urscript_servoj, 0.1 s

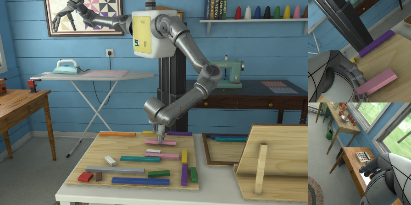R joints 51 85 -12 118 -97 94 -137, 496 -329 548, 0 0 -100, 100 0 0, 104, tips 9 -10 133, 25 112 135, 7 113 135, -11 113 131. L joints -6 54 -7 79 -98 99 44, 310 475 35, 0 0 -100, 61 79 0, 19, tips 16 -33 134, 26 -67 136, 7 -68 135, -11 -44 68. Torso joints 868. Base. Camera 948 1423 604, -51 -80 -31, -84 54 -2
servoj([0.8880, 1.4920, -0.2079, 2.0613, -1.6884, 1.6396, -2.3912]) # right
rq_move(0) # right
set_thumb([0.009, -0.010, 0.133]) # right
set_index([0.025, 0.112, 0.135]) # right
set_middle([0.007, 0.113, 0.135]) # right
set_ring([-0.011, 0.113, 0.131]) # right
servoj([-0.1027, 0.9455, -0.1306, 1.3849, -1.7157, 1.7203, 0.7620]) # left
rq_move(209) # left
set_thumb([0.016, -0.033, 0.134]) # left
set_index([0.026, -0.067, 0.136]) # left
set_middle([0.007, -0.068, 0.135]) # left
set_ring([-0.011, -0.044, 0.068]) # left
set_torso([0.868])
set_base([0.000, 0.000, 0.0000])

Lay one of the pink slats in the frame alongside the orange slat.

servoj([0.8874, 1.4929, -0.2068, 2.0624, -1.6876, 1.6395, -2.3905]) # right
servoj([-0.1448, 0.9746, -0.0889, 1.4341, -1.6786, 1.7212, 0.8057]) # left
rq_move(246) # left
set_thumb([0.015, -0.037, 0.133]) # left
set_index([0.026, -0.065, 0.135]) # left
set_middle([0.007, -0.067, 0.135]) # left
set_ring([-0.011, -0.044, 0.066]) # left
set_base([0.000, 0.000, -0.0002])
